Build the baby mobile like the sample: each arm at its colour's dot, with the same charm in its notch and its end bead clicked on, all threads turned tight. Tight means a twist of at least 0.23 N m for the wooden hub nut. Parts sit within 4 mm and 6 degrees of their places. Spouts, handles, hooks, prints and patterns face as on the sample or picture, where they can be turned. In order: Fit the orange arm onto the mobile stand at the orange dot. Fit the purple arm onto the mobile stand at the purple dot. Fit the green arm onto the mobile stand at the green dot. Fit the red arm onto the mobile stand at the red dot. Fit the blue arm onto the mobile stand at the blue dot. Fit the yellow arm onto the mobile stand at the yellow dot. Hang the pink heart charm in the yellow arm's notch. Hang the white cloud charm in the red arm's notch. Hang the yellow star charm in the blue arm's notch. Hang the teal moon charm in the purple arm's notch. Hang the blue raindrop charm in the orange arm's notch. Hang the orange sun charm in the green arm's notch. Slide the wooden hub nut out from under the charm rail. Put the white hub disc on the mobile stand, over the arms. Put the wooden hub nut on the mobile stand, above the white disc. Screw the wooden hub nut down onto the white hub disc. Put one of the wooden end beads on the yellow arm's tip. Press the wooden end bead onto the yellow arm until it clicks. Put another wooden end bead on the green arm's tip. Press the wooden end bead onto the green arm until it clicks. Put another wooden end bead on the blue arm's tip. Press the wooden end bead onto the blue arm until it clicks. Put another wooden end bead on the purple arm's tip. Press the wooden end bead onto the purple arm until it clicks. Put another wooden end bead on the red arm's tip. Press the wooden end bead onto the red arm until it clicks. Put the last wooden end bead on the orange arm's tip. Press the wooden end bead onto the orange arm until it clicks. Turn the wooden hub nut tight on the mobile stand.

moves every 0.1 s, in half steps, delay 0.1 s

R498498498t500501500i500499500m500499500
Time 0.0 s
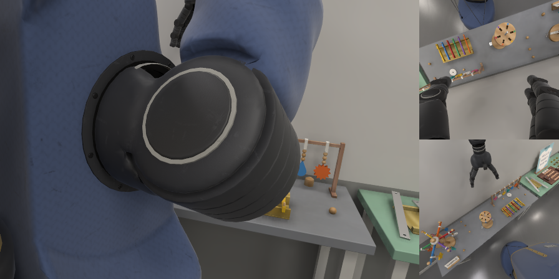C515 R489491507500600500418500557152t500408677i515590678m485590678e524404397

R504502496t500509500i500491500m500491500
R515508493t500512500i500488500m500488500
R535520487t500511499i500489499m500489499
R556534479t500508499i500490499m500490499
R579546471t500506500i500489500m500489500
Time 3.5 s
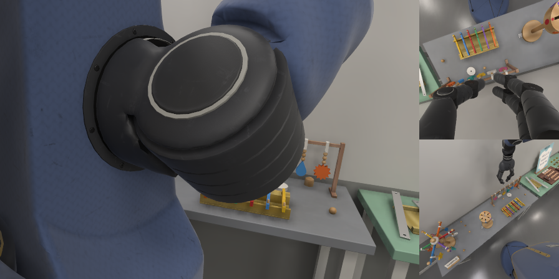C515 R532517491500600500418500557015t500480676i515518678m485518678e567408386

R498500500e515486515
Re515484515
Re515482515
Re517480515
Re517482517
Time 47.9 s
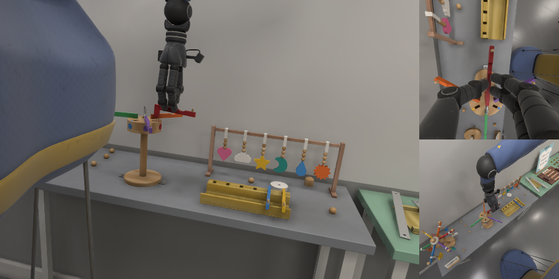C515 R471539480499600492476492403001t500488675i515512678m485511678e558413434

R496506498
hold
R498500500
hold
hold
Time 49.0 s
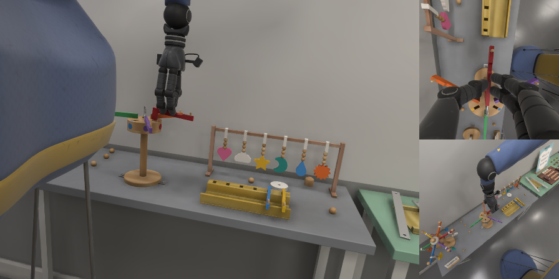C515 R471541480497600493477492403001t500488675i515512678m485511678e560415433

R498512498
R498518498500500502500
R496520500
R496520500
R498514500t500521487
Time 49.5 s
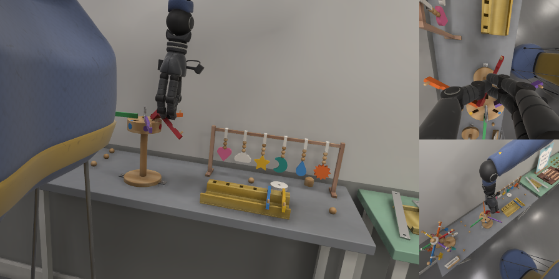C515 R471545480494600493477492403000t500495673i515503674m485506676e561418433

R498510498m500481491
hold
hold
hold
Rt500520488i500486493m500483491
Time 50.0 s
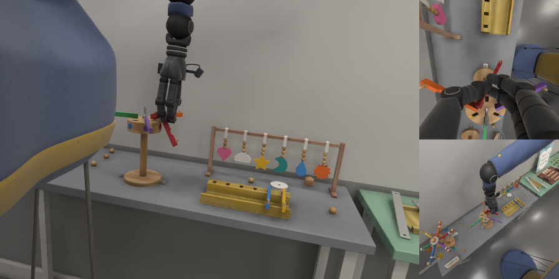C515 R471547480494600493477492403000t500495673i515503674m485506676e561420433

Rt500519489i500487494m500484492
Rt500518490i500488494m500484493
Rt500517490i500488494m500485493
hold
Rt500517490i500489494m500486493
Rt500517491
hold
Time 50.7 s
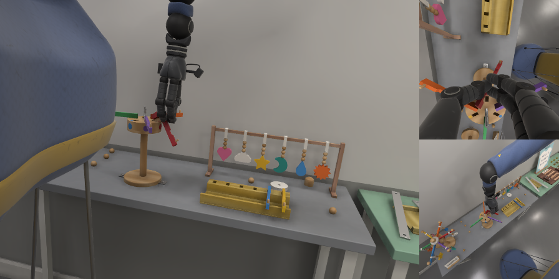C515 R471547480494600493477492403000t500494673i515503675m485505676e561420433

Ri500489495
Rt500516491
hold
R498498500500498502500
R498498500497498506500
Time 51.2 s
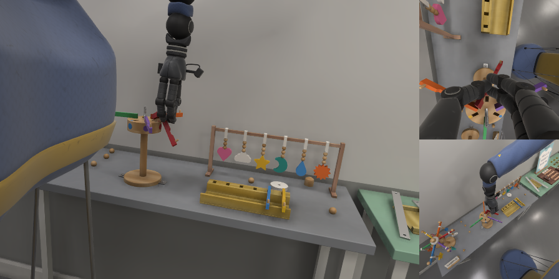C515 R471547480494600493478492403000t500494674i515503675m485505676e561420433

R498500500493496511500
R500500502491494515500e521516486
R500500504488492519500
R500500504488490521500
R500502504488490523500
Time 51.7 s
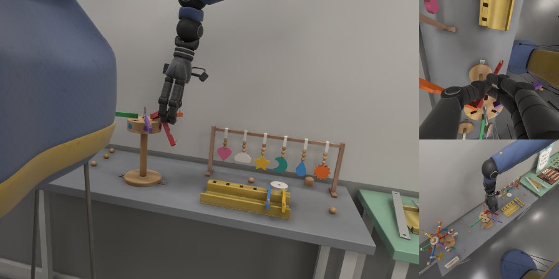C515 R471548480482597485485482403000t500494674i515503675m485505676e565423430

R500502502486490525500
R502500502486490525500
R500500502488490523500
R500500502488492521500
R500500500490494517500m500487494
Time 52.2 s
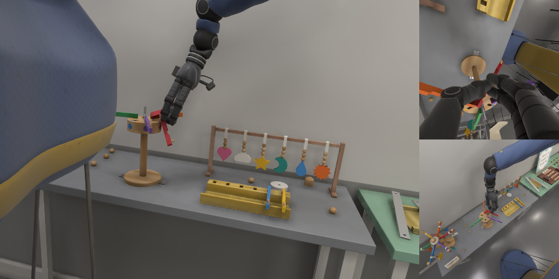C515 R471548481463588470500467405000t500494674i515503675m485505676e571432428

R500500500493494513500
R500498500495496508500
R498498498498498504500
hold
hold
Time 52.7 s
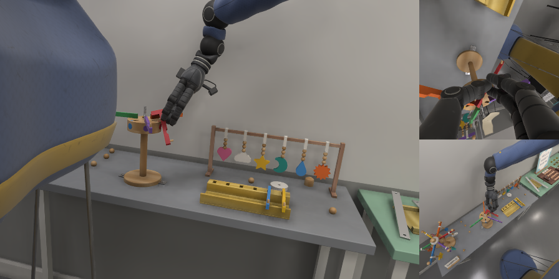C515 R472549481458584465505464407000t500494674i515503675m485505676e571434428

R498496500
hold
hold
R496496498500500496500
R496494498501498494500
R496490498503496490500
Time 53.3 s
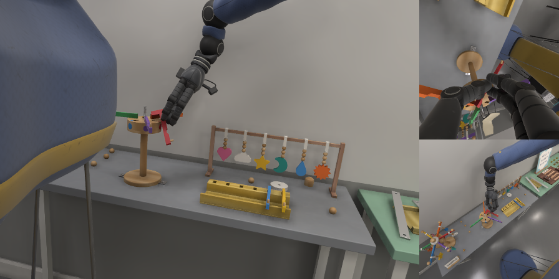C515 R472548481459584465505464407000t500494674i515503675m485505676e571434428

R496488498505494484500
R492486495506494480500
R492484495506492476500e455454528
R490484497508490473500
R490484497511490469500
